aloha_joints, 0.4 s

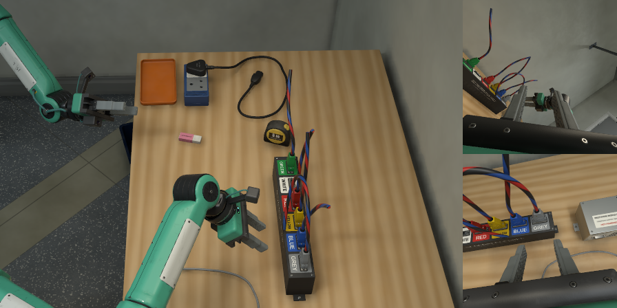R joints 109 74 -94 104 -118 84 -117, 629 -540 188, 53 -37 -76, -57 -82 0, 43. L joints 114 23 -124 116 -51 -55 28, 580 -96 247, 48 -81 33, -65 -9 75, 40. Torso joints 514. Camera 27 -1163 1429, 42 51 -75, 79 -62 2
[1.989, 0.397, -2.171, 2.018, -0.889, -0.959, 0.481, 0.36, 1.900, 1.287, -1.637, 1.809, -2.054, 1.474, -2.038, 0.39, 0.514]

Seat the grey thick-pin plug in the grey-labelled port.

[1.989, 0.396, -2.171, 2.019, -0.888, -0.960, 0.481, 0.36, 1.902, 1.285, -1.635, 1.811, -2.050, 1.483, -2.037, 0.39, 0.514]
